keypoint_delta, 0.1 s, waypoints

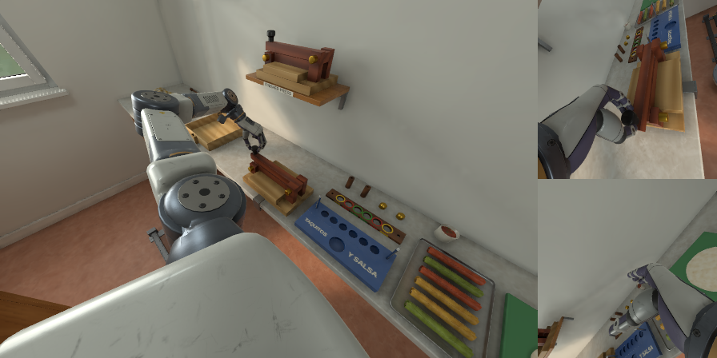R 493 265 -12, -21 10 97, 95 27 18, 96, tips 15 -12 123, 21 106 124, 4 106 125, -13 107 122, -28 104 102. L -65 485 661, 1 100 -4, -98 2 21, 25, tips 15 -28 124, 24 -67 125, 6 -68 125, -10 -43 56, -22 -42 51. Base. Head 63 46. Camera 633, 0 72 69, 100 0 0

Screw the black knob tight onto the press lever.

R500501500 L501500501514500502481501496t500484495i499508498m500509497r500500500l501500500 B500500500 E499500
